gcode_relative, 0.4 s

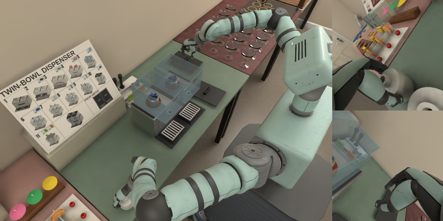R 602 -198 1042, 0 0 -100, 100 5 0, 19, tips 13 18 104, 12 61 105, 6 37 62. L 381 484 850, 0 1 -100, -22 -98 -1, 54, tips 13 -7 105, 20 -74 106, 6 -74 105. Base. Camera 65 618 1807, 40 -48 -78, -76 -64 1

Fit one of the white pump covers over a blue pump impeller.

T1 G91 G1 X0.0 Y0.0 Z0.0 A0.0 B0.0 C0.0 S18.7
T2 G91 G1 X12.9 Y-3.1 Z57.2 A-0.1 B0.1 C-2.4 S39.5
